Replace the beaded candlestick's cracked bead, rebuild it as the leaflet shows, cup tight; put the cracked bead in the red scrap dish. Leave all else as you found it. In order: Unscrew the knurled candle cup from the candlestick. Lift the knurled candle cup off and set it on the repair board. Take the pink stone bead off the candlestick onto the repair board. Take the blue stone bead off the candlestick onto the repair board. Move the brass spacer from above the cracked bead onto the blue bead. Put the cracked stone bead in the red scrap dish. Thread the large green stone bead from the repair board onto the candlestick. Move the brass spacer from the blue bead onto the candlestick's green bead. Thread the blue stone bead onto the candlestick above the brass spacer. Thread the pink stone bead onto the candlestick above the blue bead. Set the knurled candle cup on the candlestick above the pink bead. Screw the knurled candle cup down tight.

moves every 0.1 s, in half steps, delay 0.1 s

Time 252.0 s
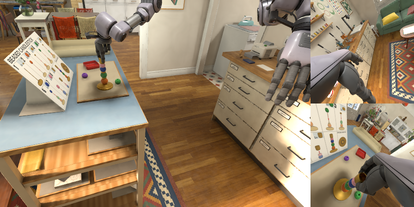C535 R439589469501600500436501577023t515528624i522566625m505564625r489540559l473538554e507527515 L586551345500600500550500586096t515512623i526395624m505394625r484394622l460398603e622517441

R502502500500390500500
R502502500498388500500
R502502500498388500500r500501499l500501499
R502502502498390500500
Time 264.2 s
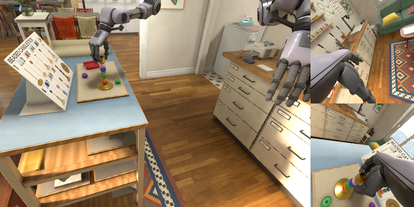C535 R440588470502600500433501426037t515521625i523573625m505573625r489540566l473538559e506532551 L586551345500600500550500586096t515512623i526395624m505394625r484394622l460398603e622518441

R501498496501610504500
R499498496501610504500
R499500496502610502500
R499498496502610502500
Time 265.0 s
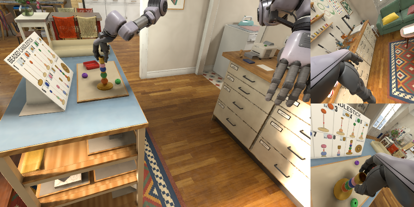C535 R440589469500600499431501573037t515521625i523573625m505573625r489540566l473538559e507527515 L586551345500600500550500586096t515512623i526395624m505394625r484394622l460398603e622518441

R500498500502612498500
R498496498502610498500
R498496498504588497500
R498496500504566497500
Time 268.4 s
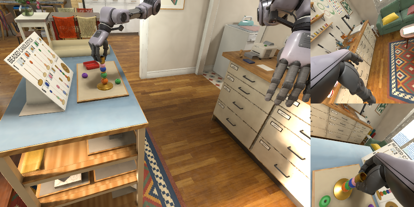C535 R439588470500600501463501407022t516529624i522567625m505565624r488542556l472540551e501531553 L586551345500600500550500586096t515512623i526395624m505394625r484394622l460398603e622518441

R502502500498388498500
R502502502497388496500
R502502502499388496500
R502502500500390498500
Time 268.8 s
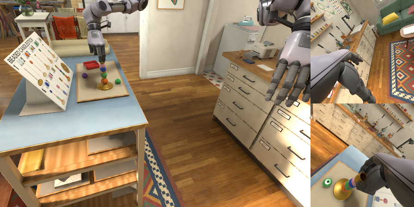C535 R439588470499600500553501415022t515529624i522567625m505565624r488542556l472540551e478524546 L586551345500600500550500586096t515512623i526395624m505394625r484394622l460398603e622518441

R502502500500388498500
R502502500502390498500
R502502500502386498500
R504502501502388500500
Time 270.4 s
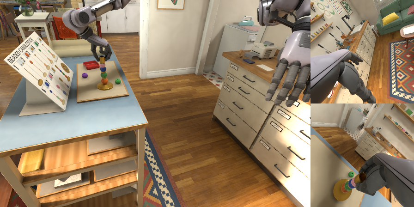C535 R439588469500600500589500545024t515527624i522567625m505565624r488542556l472540551e474508501 L586551345500600500550500586096t515512623i526395624m505394625r484394622l460398603e622518441

R500500502500578500500t501500500i500501500m500501500
R498500502500600498500i500501500m500501500
R498500502500608498500t501499500i500504500m500503500
R500500502500610498500t500495500i501505500m500507500r500499503l500499502
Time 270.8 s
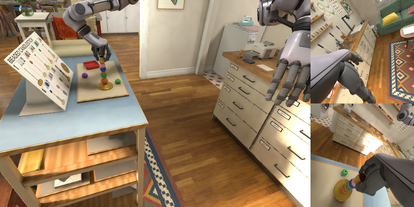C535 R439588470499600501598501478028t515526625i522569625m505567624r488542556l472540551e473517520 L586551345500600500550500586096t515512623i526395624m505394625r484394622l460398603e622518441

R502500500498610498500m500507500r500499505l500499504
R500498502498614500500m500504501r500499506l500499505
R500498500498612500500r500499506l500499505
R502498500496612501500r500499505l500499504
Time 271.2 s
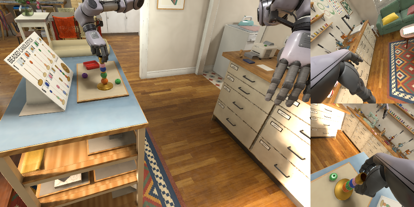C535 R439588470500600502550502413037t515521625i523573625m505573625r489541562l473539556e479525546 L586551345500600500550500586096t515512623i526395624m505394625r484394622l460398603e622517441

R502500500496612501500l500499503
R502500500496612501500l500499502
R502498498498610502500r500500501
R502498498498612502500
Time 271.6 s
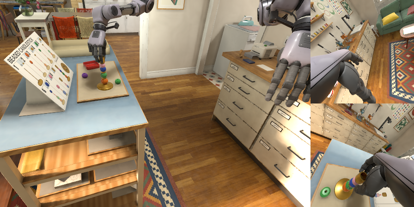C535 R439588470501600501469501405037t515521625i523573625m505573625r489540565l473538559e496530554 L586551345500600500550500586096t515512623i526395624m505394625r484394622l460398603e622518441

R501498496498610502500
R499498496500610502500
R499498496500612502500
R501498496501612504500
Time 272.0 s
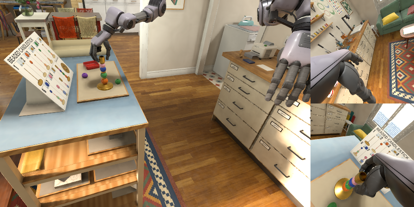C535 R440588470502600499409502459037t515521625i523573625m505573625r489540566l473537559e512533543 L586551345500600500550500586096t515512623i526395624m505394625r484394622l460398603e622518441

R500498498503610504500
R499496496502612502500
R499496496502612502500
R499498496502612502500
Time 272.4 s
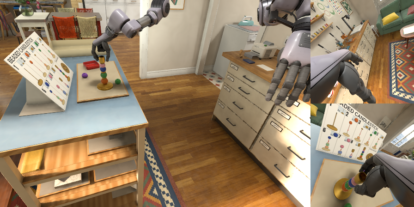C535 R440588470501600499408501539037t515521625i523573625m505573625r489540566l473537559e512530525 L586551345500600500550500586096t515512623i526395624m505394625r484394622l460398603e622518441

R498498498502612500500
R498496498502610500500
R498496498504610499500
R498498498502606500500
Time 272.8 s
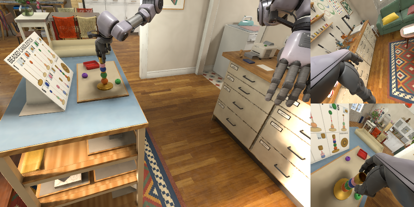C535 R440588469500600499467501594037t515521625i523573625m505573625r489540566l473537559e499522506 L586551345500600500550500586096t515512623i526395624m505394625r484394622l460398603e622518441

R498496500502590500500
R498496502502566498500
R500496500502538498500
hold
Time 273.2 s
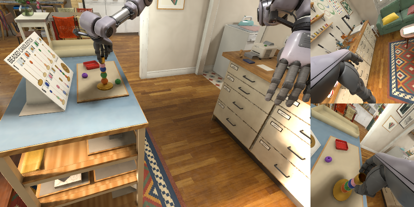C535 R439588470500600500516500599037t515521625i523573625m505573625r489540566l473537559e489514499 L586551345500600500550500586096t515512623i526395624m505394625r484394622l460398603e622518441

hold
hold
Rt500502500i500499500m500498500
Rt500506500i500495500m500495500
Rm500495500
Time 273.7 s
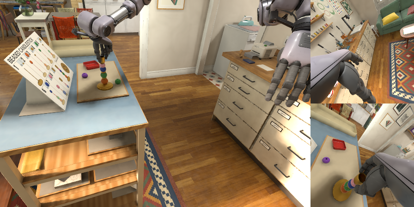C535 R440588469500600500517500599036t515521625i523572625m505572625r489540566l473537559e489514498 L586551345500600500550500586096t515512623i526395624m505394625r484394622l460398603e622518441

Rt500505500i500495500m500495500
Rt500500499i500495500m500495500
Rt500504499i500499500m500499500
Rt501510498i500497499m500498499r500500498l500500498
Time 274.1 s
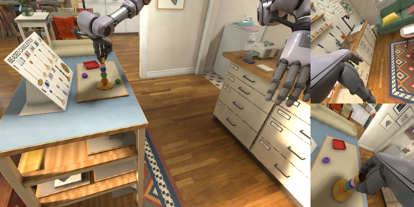C535 R440588469500600500517500599026t515525624i522566626m505565625r489540566l473537559e489514498 L586551345500600500550500586096t515512623i526395624m505394625r484394622l460398603e622518441

Rt501516496i500495498m500496497r500500497
R500502500500496500500l500500497
R500504502500476500500t501516496i499492498m500494498r500500497
R500504502500450500500t502516496i499491498r500500497l500500498
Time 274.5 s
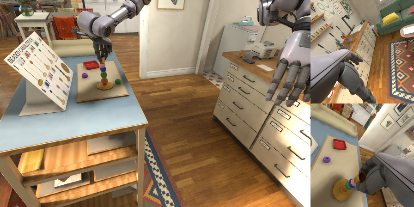C535 R440588469501600500510500600023t515528624i522567625m505565624r489540563l473537556e490515499 L586551345500600500550500586096t515512623i526395624m505394625r484394622l460398603e622518441

R500504502498422500500l500500498
R500504502498400500500r500500497l500500498
R500504502500390502500l500501498
R500504502500390502500
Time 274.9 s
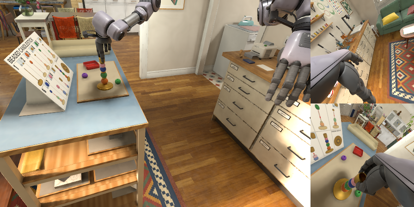C535 R440588469501600500445501583022t515528624i522566625m505564624r489540559l473538554e503525511 L586551345500600500550500586096t515512623i526395624m505394625r484394622l460398603e622517441

R500504502498388502500r500501498l500501498
R500504502498388500500
R502504502498388500500
R502504502498388502500r500501499l500501499
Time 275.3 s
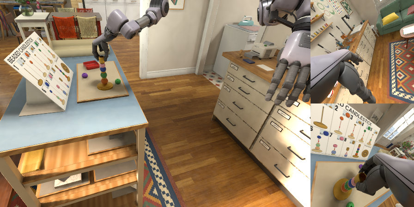C535 R439588470501600500401501516022t515528624i522566625m505564624r488541557l473539552e514532530 L586551345500600500550500586096t515512623i526395624m505394625r484394622l460398603e622517441

R502504502498386502500
R502504500498388500500
R502504502498390498500
R500504502498388498500
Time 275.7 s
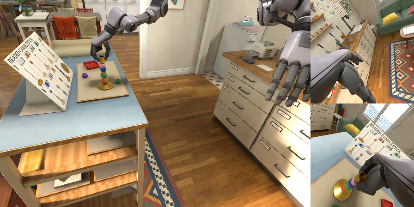C535 R439588470500600501422501437022t515528624i522567625m505565624r488542557l472540551e510533547 L586551345500600500550500586096t515512623i526395624m505394625r484394622l460398603e622517441

R502504502498388498500
R502504502498390498500
R502504502498388498500
R502504502500388498500
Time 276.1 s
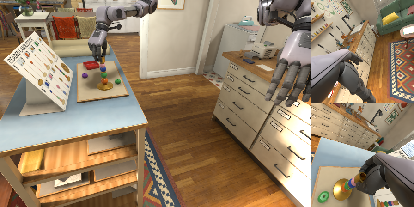C535 R439588469499600500493500400022t515528624i522567625m505565624r488542557l472540551e491529555 L586551345500600500550500586096t515512623i526395624m505394625r484394622l460398603e622518441

R502504502500386498500
R502504502499388496500
R502502502501390496500
R502502502502390498500
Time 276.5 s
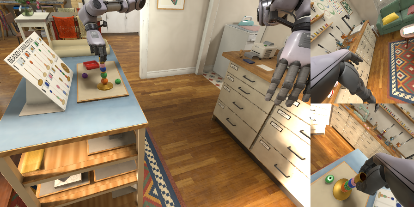C535 R439588469499600500570500428022t515528624i522567625m505565624r488542557l472540551e476523540 L586551345500600500550500586096t515512623i526395624m505394625r484394622l460398603e622518441

R502504502500388498500
R502504502502388498500
R502502502502390500500
R502502502502394500500
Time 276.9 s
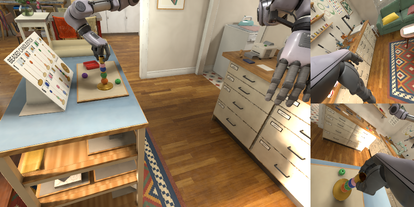C535 R439588469500600498600500502022t515529624i522567625m505565624r488542557l472540551e472514513 L586551345500600500550500586096t515512623i526395624m505394625r484394622l460398603e622518441

R502502502502408502500
R502502502504432501500
R502502502504464501500
hold
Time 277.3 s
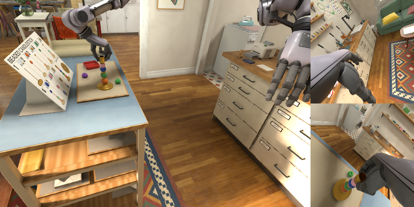C535 R439588469501600500586500551022t515528624i522567625m505565624r488542557l472540551e474507499 L586551345500600500550500586096t515512623i526395624m505394625r484394622l460398603e622518441

R501502504500498500500
hold
hold
R500500502
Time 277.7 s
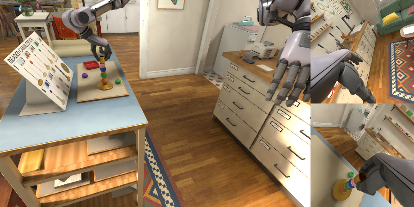C535 R439588469501600499585500552022t515528624i522566625m505565624r488542557l472540551e475507499 L586551345500600500550500586096t515512623i526395624m505394625r484394622l460398603e622518441

R500496502
R500494502
R500492502
hold
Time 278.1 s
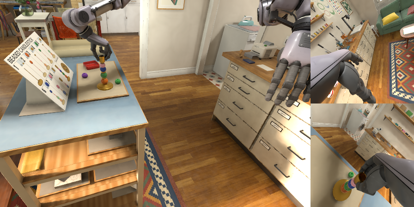C535 R439587470501600500585500552022t515528624i522567625m505565624r488542557l472540551e475508501 L586551345500600500550500586096t515512623i526395624m505394625r484394622l460398603e622518441

hold
R500498498
hold
R500498500
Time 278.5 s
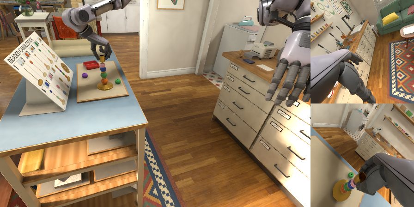C535 R439586469501600500585500552022t515528624i522567625m505565624r488542557l472540551e475508501 L586551345500600500550500586096t515512623i526395624m505394625r484394622l460398603e622518441

R500488500
R500478502500506500500
R499482508500534500500
R498492514500562500500
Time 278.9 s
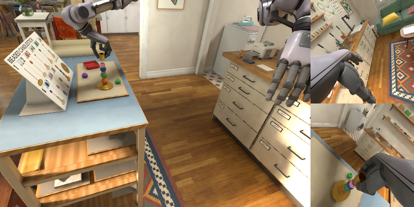C535 R440583470500600499590500543022t515528624i522567625m505565625r488542557l472540551e475512506 L586551345500600500550500586096t515512623i526395624m505394625r484394622l460398603e622518441

R497502523500584500500
R498510527500594500500
R499518533500600498500
R501522532498600498500
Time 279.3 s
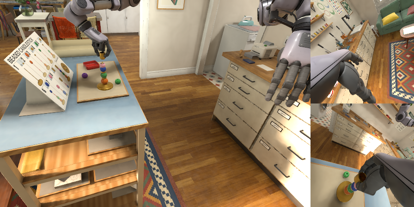C535 R439585475499600501597501477022t515528624i522567625m505565625r488542557l472540551e473519529 L586551345500600500550500586096t515512623i526395624m505394625r484394622l460398603e622517441

R501526534498598498500
R499530533498598498500
R499534535498600498500
R499536535498598500500
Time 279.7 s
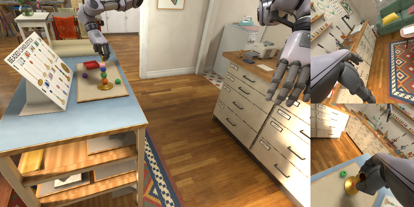C535 R439591483500600501557501418022t515528624i522567625m505565625r488542557l472540551e476523556 L586551345500600500550500586096t515512623i526395624m505394625r484394622l460398603e622517441

R499542535498600500500
R499548535498598500500
R499556536498600502500
R499562535498598502500
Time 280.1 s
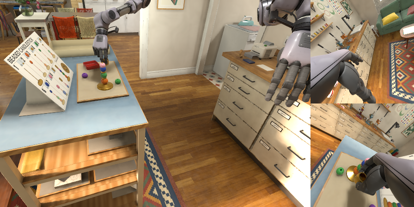C535 R439602490502600501487501401022t515528624i522567625m505565625r488542557l472540551e490525570 L586551345500600500550500586096t515512623i526395624m505394625r484394622l460398603e622517441

R499572533498592502500
R498578527501580504500
R502574516501548504500
R503564508499518504500
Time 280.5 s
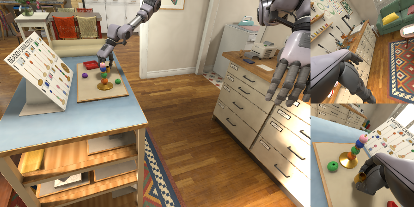C535 R439618496502600500436501423022t515528624i522567625m505565625r488542557l472540551e503530565 L586551345500600500550500586096t515512623i526395624m505394625r484394622l460398603e622518441

R501546506
R500528502i499490497r500501499l500501499
hold
hold
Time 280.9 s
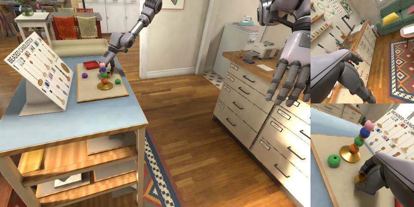C535 R439624497500600499435500424022t515528624i522566625m505565624r488543556l472540551e504531561 L586551345500600500550500586096t515512623i526395624m505394625r484394622l460398603e622518441

hold
Rt502512497i499493498m500496499
Rt501504499i500497499m500499499
Rt500499500i500501500m500501500
R500496500
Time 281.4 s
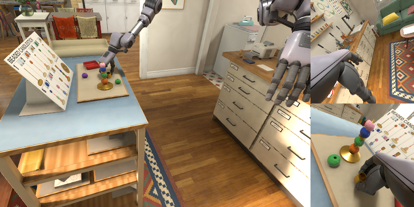C535 R439624497500600500435500424024t515527624i522567625m505565624r488543556l472540550e504531560 L586551345500600500550500586096t515512623i526395624m505394625r484394622l460398603e622518441

R500482500t500499500i500501500m500501500
R498466500i500501500m500501500
R499438496t500497500i500503500m500503500
R501412492t500493500i501506500m500507500r500499503l500499503
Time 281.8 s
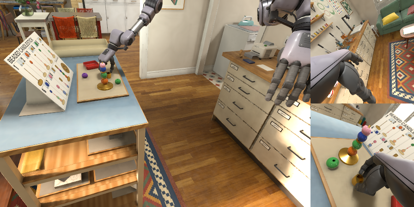C535 R438616496500600500435499424027t515526624i522569625m505567625r488543556l472540550e505530565 L586551345500600500550500586096t515512623i526395624m505394625r484394622l460398603e622518441

R501400480t500490500i501509500m500510500r500498506l501498505
R501400465t500491500i501509500m500510501r500497507l501498506
R502406445t500494500i500505500r500498506l500498505
R502418431i500502500r500499504l500499504
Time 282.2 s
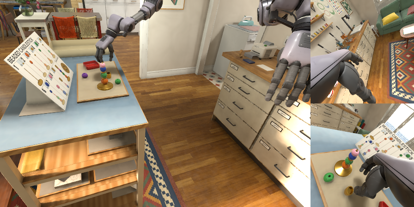C535 R439595489500600500435499424048t515515624i523579625m505578625r489540563l473538557e505529569 L586551345500600500550500586096t515512623i526395624m505394625r484394622l460398603e622518441

R504442417r500500503
R503464411
R504490431l500500501
R501504455
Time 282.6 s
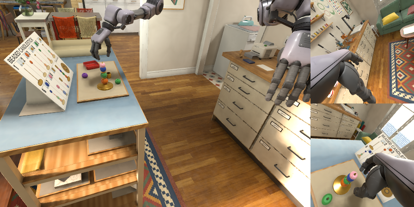C535 R439586472500600500435500424050t515514624i523579625m505579626r489540566l473537559e506532554 L586551345500600500550500586096t515512623i526395624m505394625r484394622l460398603e622518441

R503508481
R501504494
hold
hold
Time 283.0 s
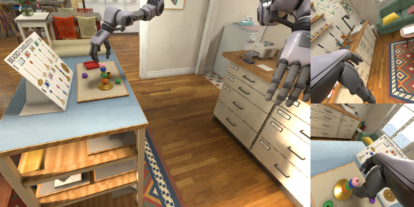C535 R440588469500600500435500424050t515514624i523579625m505579626r489540566l473537560e507532551 L586551345500600500550500586096t515512623i526395624m505394625r484394622l460398603e622518441

R500508500t500502500i500498500m500498500
R500518500t500506500i500495500m500494500
R500528500t500509500i499492500m500491500
R498534500t500511500i499490500m500489500
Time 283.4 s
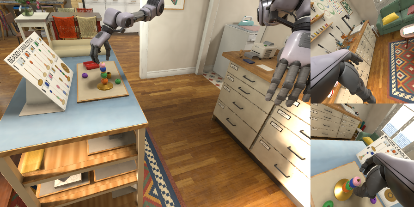C535 R440591469500600500435500424040t515519624i523574625m505574626r489540566l473537560e507532550 L586551345500600500550500586096t515512623i526395624m505394625r484394622l460398603e622518441

R500528500t500511500i499489500m500489500
R500520500t500510500i500495500m500494500
Rt500503500i500495500m500495500
Ri500498499m500498499
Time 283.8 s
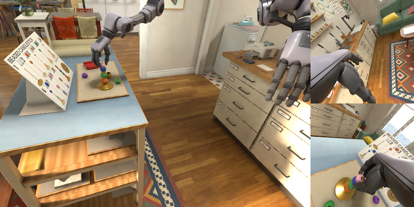C535 R439595469500600500435500424023t515528625i522566626m505565626r489540566l473537560e507532549 L586551345500600500550500586096t515512623i526395624m505394625r484394622l460398603e622518441

Rt501507498i500495499m500495498r500500499l500500498
Rt502513496i500494498m500494497r500500497
R500500502t502514495i499493498m500494497l500500497
R500488500t502515496i499492498m500492497r500500497
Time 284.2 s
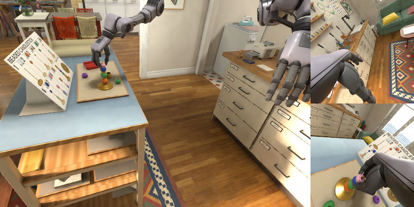C535 R440596469500600500435500424021t515529624i522566625m505564625r489540563l473537557e507532549 L586551345500600500550500586096t515512623i526395624m505394625r484394622l460398603e622518441

R500470500t501514496i499491498r500500497l500500498
R500450500t501513497l500500498
R500442502r500500497l500500498
R495462509
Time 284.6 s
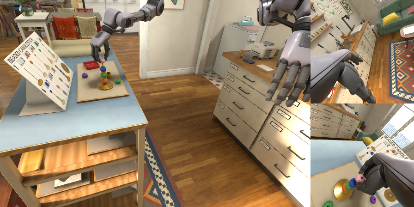C535 R440586470500600499435499424021t515528624i522565625m505563625r489540560l473537555e506532551 L586551345500600500550500586096t515512623i526395624m505394625r484394622l460398603e622518441

R489488518t501515496m500494498r500501497l500501498
R479524535
R473552551
R468570559r500501499l500501498
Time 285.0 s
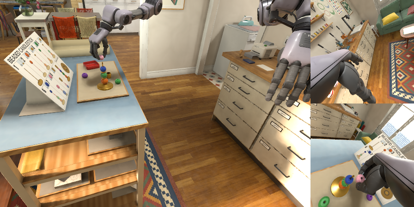C535 R436590477500600500435500424021t515528624i522565625m505563625r488541557l473538553e502531557 L586551345500600500550500586096t515512623i526395624m505394625r484394622l460398603e622518441

R467578564
R467582564500500500500
R468582559r500501499l500501499
R468582557
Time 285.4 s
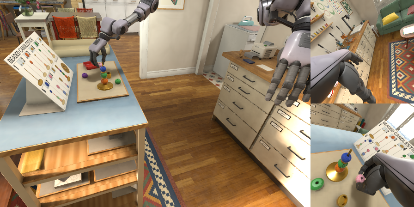C535 R428608490501600500435500424021t515528624i522565625m505563625r488542556l472539551e497529562 L586551345500600500550500586096t515512623i526395624m505394625r484394622l460398603e622518441

R470580557
R475570548
R481558533
R490538516
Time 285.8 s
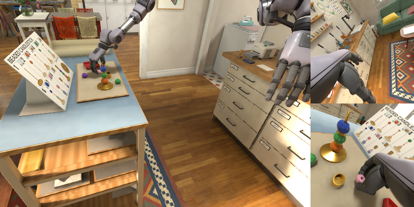C535 R423624501501600500435500424021t515528624i522565625m505563625r488543556l472540551e491528558 L586551345500600500550500586096t515512623i526395624m505394625r484394622l460398603e622518441

R497522507
R500512502
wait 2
Rt502511497i500494498m500495498
R500500500t501504499i500498499m500498499
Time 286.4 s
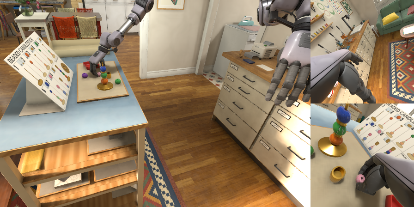C535 R422626501500600500435500424021t515528624i522564625m505563625r488543556l472540551e490528556 L586551345500600500550500586096t515512623i526395624m505394625r484394622l460398603e622518441

Rt500499500i500501500m500501500
R502498500
R502486500i500501500m500501500
R502474498t500499500i500501500m500501500
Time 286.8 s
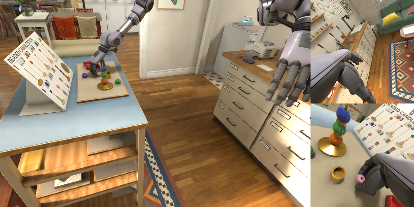C535 R422626501500600500435500424024t515526624i522566625m505564625r488543556l472540551e491529557 L586551345500600500550500586096t515512623i526395624m505394625r484394622l460398603e622518441

R503460491t500497500i500503500m500503500
R510450482t500494500i501506500m500508500r500499503l500499502
R519440465t500491500i501509500m500511500r500498506l501498505
R527434449t500490500i501511500m500512500r500497507l501498506
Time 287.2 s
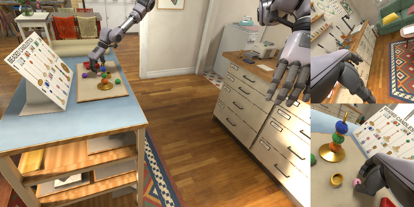C535 R424616499500600500435500424033t515522624i523570625m505569625r488542557l472539552e494528563 L586551345500600500550500586096t515512623i526395624m505394625r484394622l460398603e622518441

R533428438t500491500i501510500m500510500r500499506l500499505
R535432438r500500504l500500504
R535434434r500500503
R534434430
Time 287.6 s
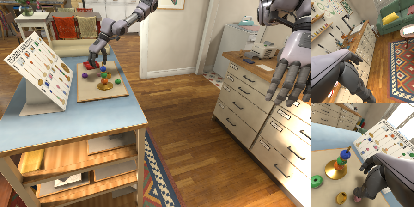C535 R431601486500600500435500424054t515512624i524581625m505581625r489540565l473538558e500530561 L586551345500600500550500586096t515512623i526395624m505394625r484394622l460398603e622518441

R535440434
R532448441
R524466458
R514482472
